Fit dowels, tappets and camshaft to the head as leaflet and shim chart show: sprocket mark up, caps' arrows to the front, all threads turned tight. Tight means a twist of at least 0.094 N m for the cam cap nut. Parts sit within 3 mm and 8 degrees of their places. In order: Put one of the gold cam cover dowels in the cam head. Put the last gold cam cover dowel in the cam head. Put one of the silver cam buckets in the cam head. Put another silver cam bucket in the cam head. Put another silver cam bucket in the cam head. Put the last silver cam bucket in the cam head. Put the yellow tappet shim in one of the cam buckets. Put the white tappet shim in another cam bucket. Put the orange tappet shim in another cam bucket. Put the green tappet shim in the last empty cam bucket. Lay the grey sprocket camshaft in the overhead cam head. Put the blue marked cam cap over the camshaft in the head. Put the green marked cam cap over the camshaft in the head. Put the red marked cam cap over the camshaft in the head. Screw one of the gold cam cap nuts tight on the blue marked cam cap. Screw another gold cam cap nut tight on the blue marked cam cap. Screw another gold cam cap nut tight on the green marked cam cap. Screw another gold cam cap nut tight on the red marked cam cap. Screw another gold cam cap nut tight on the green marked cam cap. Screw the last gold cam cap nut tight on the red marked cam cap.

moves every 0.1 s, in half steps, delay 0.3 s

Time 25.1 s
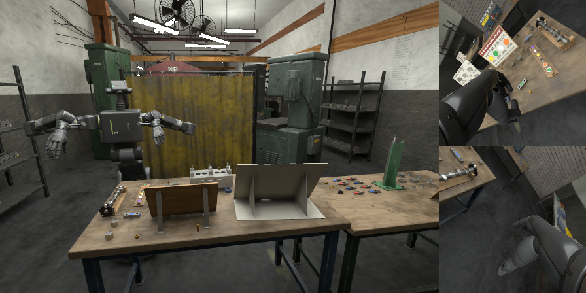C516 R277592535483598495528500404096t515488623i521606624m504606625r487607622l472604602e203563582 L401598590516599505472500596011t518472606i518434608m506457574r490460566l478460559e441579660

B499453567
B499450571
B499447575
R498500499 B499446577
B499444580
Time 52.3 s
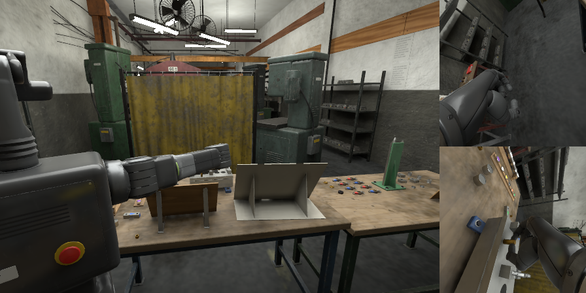C516 R475627540498583556400493506001t517534606i519555608m506545562r490543556l478542551e499569440 L291598393485598491553500415011t518472606i518434608m506457574r490460566l478460559e271579314

R498508499
R500508497
R498504499
Rt500507496i501494497
hold
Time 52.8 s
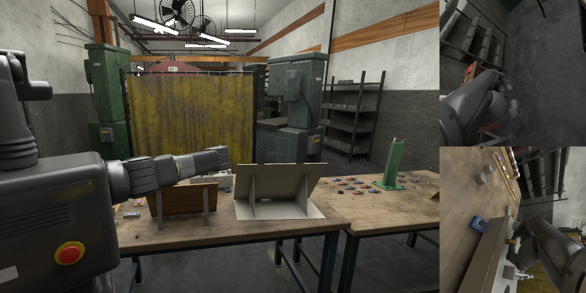C516 R475630540498583556400493506001t517534606i519555608m506545562r490543556l478542551e498571441 L291598393485599491553500415011t518472606i518434608m506457574r490460566l478460559e271579314

hold
Rt501504498i501496498
R498494499t500501500i500499500
Rt500499500i500501500
R498492499t500498500
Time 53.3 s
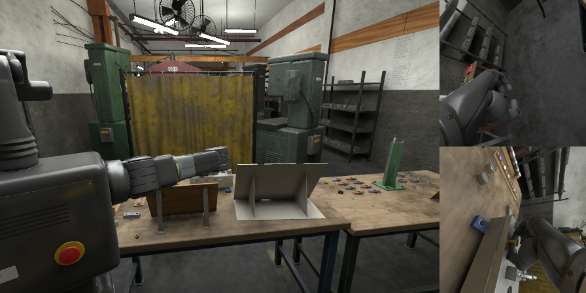C516 R475631540498583556400493506001t517534606i519556608m506545562r490543556l478542551e498572441 L291598393485598491553500415011t518472606i518434608m506457574r490460566l478460559e271579314

R498480499t500497500i500501499
R497464498t500497500i500502499
R488436489498502499500t500493501i499509499m500499503r500499502l500499501
R478412476496506499500t500496500i499508500m500498507r500497503l501497503
R459402454493514500500t500499499m500498507r500498506l500499504
